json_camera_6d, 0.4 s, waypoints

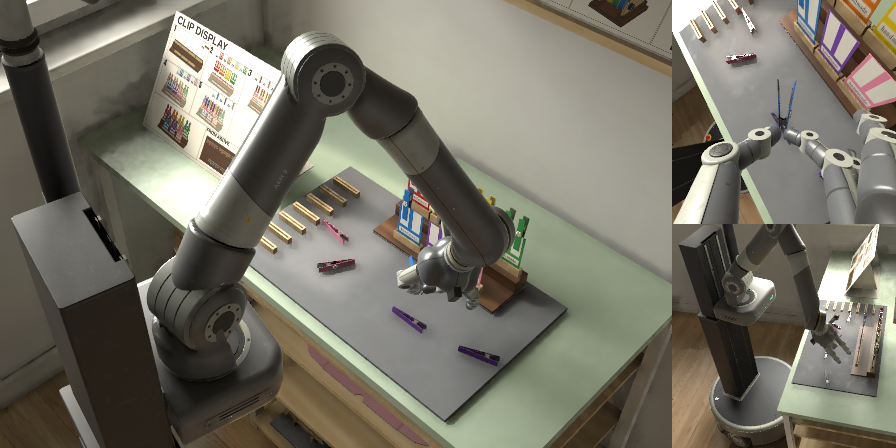R 168 120 1670, -26 36 89, 96 4 26, 2, tips 0 -16 175, 30 99 175, 0 10 176, -30 95 176. Base. Camera 1361, 0 -72 -69
{"arm": {"position": [0.168, 0.120, 1.670], "rotation": [-0.061, -0.930, 0.362, 0.965, 0.038, 0.261], "gripper": 0.002, "thumb": [0.000, -0.016, 0.175], "index": [0.030, 0.099, 0.175], "middle": [0.000, 0.010, 0.176], "ring": [-0.030, 0.095, 0.176]}, "base": [0.000, 0.000, 0.000]}

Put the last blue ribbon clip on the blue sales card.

{"arm": {"position": [0.169, 0.077, 1.677], "rotation": [0.480, -0.817, 0.320, 0.823, 0.546, 0.157], "gripper": 0.001, "thumb": [0.000, 0.002, 0.167], "index": [0.030, 0.095, 0.176], "middle": [0.000, -0.017, 0.162], "ring": [-0.030, 0.095, 0.176]}, "base": [0.000, 0.000, 0.000]}
